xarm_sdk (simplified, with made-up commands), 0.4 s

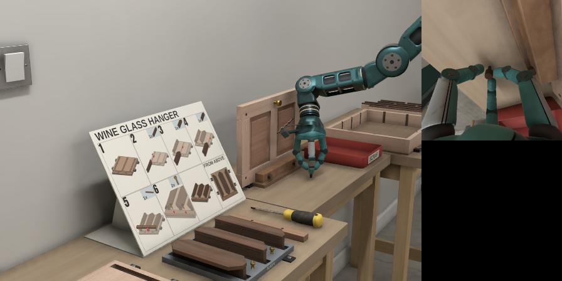R 98 440 35, -2 -5 -100, 100 5 -2, 19, tips 0 -25 152, 11 6 150, -14 8 151. Base. Camera -1587 498 574, 95 14 -26, 15 -99 -1
arm.set_servo_cartesian([97.8, 440.2, 35.1, -178.8, 2.8, 93.0])
arm.set_gripper_position(112)
arm.move_thumb(0.0, -25.2, 152.2)
arm.move_index(11.0, 6.3, 149.7)
arm.move_middle(-14.0, 8.1, 150.7)
base.move(0.0, 0.0, 0.0)

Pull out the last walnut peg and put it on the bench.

arm.set_servo_cartesian([97.8, 440.4, 35.4, -178.8, 2.8, 93.0])
arm.set_gripper_position(177)
arm.move_thumb(0.0, -24.1, 152.2)
arm.move_index(19.6, 11.4, 151.8)
arm.move_middle(-20.4, 11.9, 151.9)
